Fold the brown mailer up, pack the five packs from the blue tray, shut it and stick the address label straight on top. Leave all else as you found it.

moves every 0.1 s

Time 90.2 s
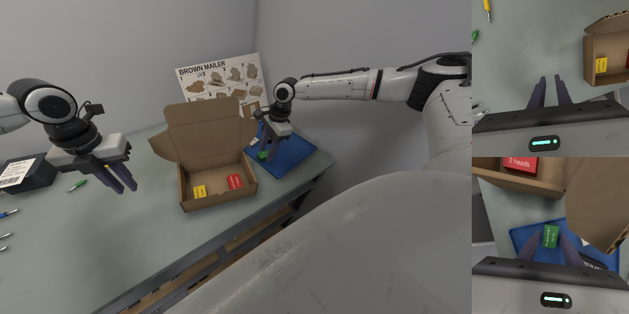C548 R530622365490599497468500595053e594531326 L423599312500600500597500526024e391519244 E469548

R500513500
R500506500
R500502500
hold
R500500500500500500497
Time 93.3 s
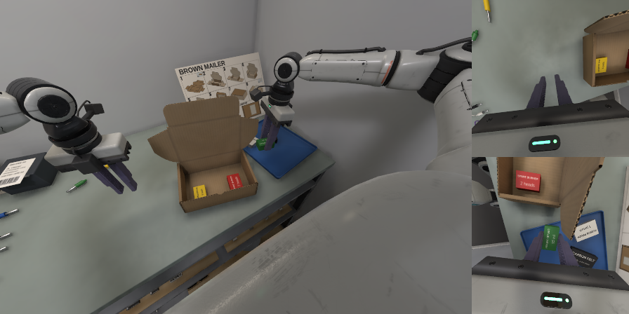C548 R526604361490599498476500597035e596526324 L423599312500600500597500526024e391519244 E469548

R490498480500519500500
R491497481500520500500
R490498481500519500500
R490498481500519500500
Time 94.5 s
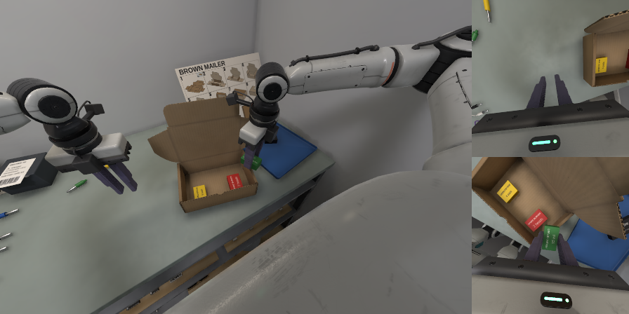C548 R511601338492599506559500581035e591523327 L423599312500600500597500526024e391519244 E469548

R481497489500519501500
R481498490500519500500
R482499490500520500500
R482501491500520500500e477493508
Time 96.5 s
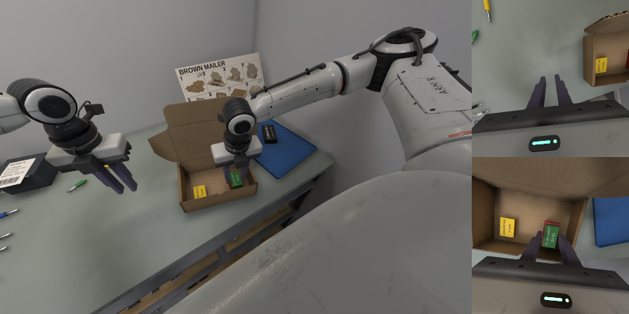C548 R499612332497599510594500534044e572525334 L423599312500600500597500526024e391519244 E469548

R512461511498487499500e520484492
R523472523498487499525e528490489
R530487532498488499500
R533499536499487499500
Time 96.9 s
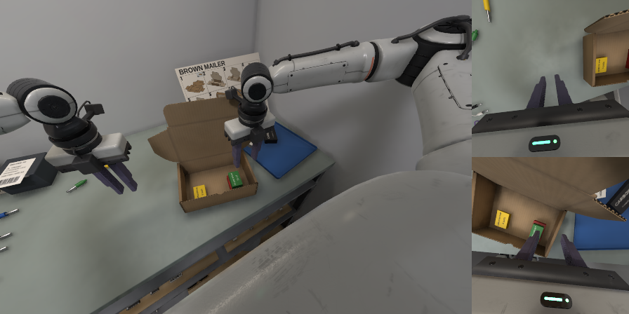C548 R509602342496600506586500551067e583521330 L423599312500600500597500526024e391519244 E469548

R535503538499487498500
R535504538499487498500
R535504538499487499500e515503492
R535503538499487499500e513504493
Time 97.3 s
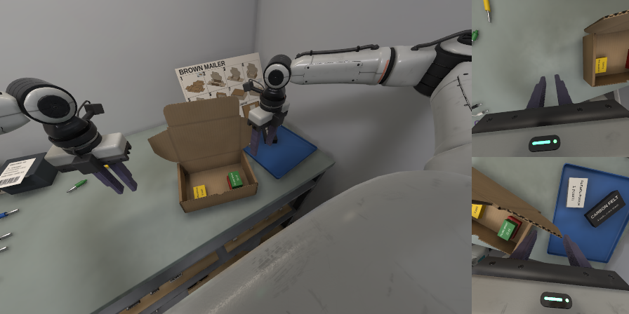C548 R524604359496600503574501567069e593524326 L423599312500600500597500526024e391519244 E469548

R534503538500490499500e509504495
R531504538500494499500
R517504540500497499500
R499506540
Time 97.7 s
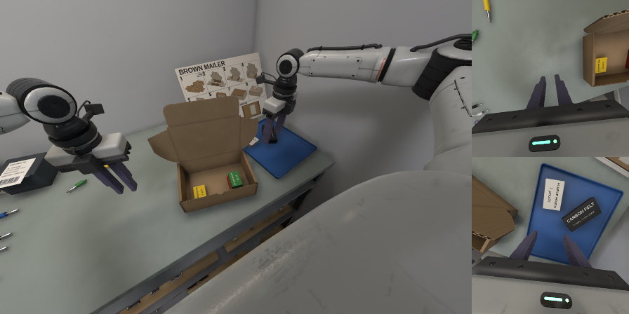C548 R534605376497600501568501573069e593526326 L423599312500600500597500526024e391519244 E469548

R477507535
R461507528
R453507524
R455506522e450504514
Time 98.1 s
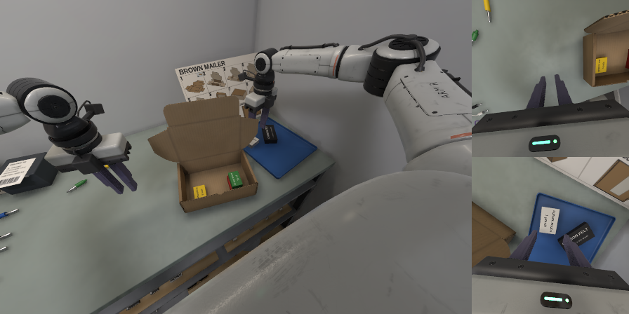C548 R519609388498600501568501573069e575527334 L423599312500600500597500526024e391519244 E469548

R471504514e467500507
Re489500502
R498500500
hold
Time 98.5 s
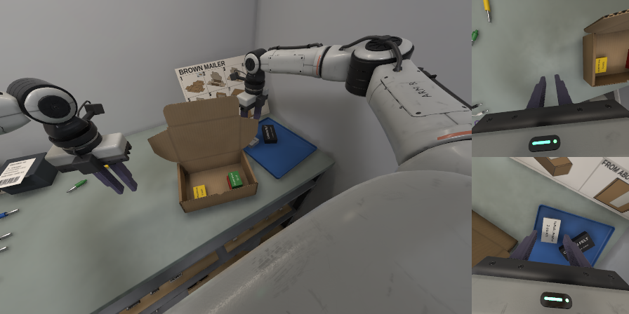C548 R514609391498600502568500573069e566528336 L423599312500600500597500526024e391519244 E469548

hold
hold
R501513501
R501526501500499500500
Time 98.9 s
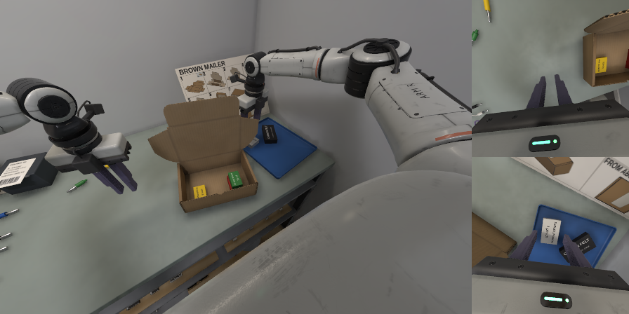C548 R514613391498600502568500573069e566529336 L423599312500600500597500526024e391519245 E469548

R500533501
R499530501
R500522500
R500514500
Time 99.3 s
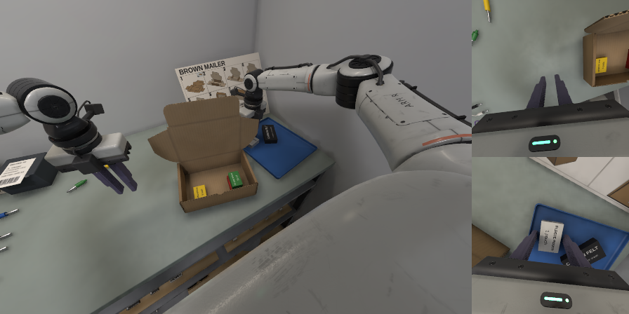C548 R514624391498600502568500574069e564535336 L423599312500600500597500526024e391519244 E469548

R500507500
R500502500
hold
R500499500501500500497
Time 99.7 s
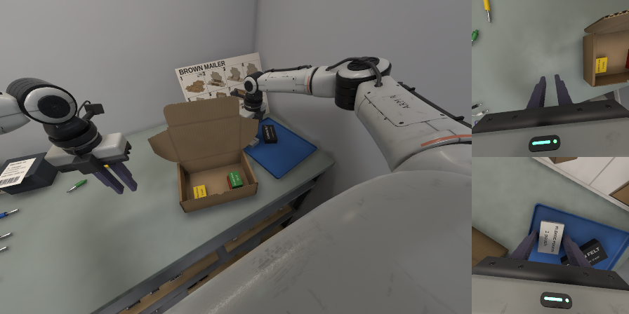C548 R514625391498600502568500574069e564536336 L423599312500600500597500526024e391519244 E469548

R500500500
hold
hold
R500500500499500500497
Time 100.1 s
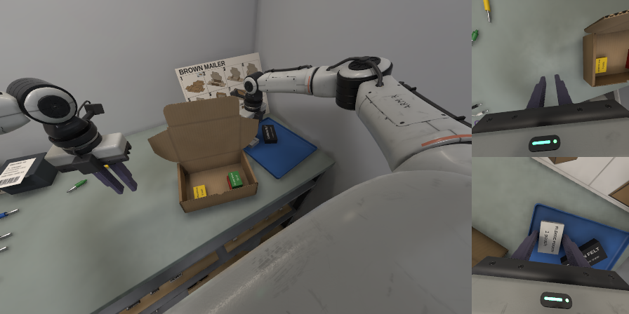C548 R514625391498600503568500574063e564536336 L423599312500600500597500526024e391519244 E469548

Re498496500
R500500500500500500497
hold
R500500500500500500497
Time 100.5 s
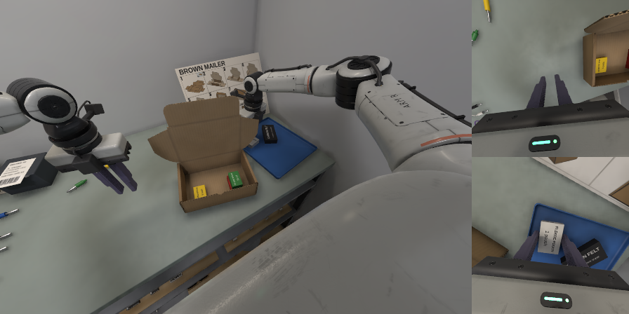C548 R514625391498600502568500574057e564535336 L423599312500600500597500526024e391519244 E469548

hold
R500500500500500500497
hold
R500500500500500500497
hold
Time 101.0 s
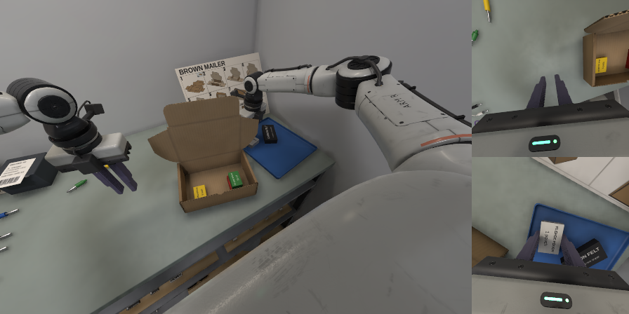C548 R514625391498600502568500574053e564535336 L423599312500600500597500526024e391519244 E469548

R500497500
R500480499
R499462498
R497454494e508476498
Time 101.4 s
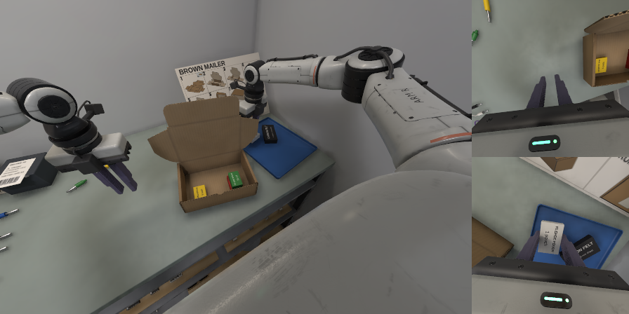C548 R513615390497600503568500574053e566532336 L423599312500600500597500526024e391519244 E469548

R495458491e507478497
R496474494e503487498
hold
R500500500
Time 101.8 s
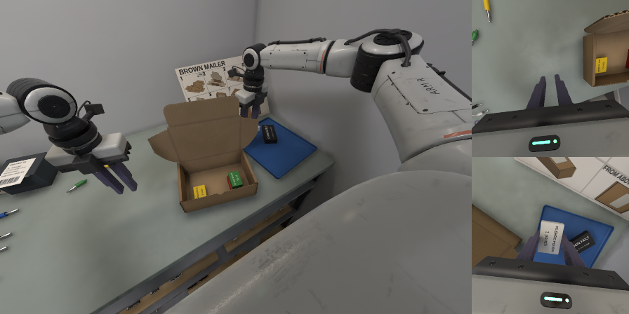C548 R512605388497600502568500574053e567525335 L423599312500600500597500526024e391519244 E469548

hold
R503499499
R522496495500503500500
R541493490500506500500
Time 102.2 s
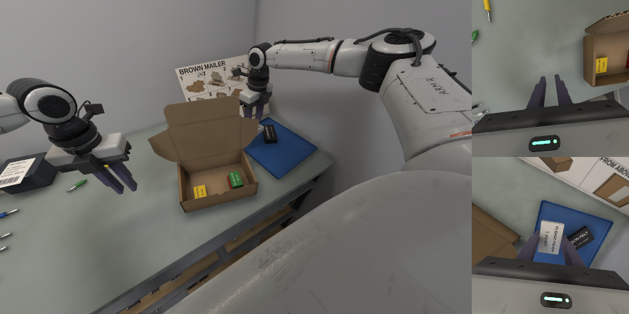C548 R519604387498600503570500572053e572525334 L423599312500600500597500526024e392519244 E469548

R543493476500507500500
R533494462500507500500e548496480
R523495453500507500500e544499478
R517496449499507500500e538502478
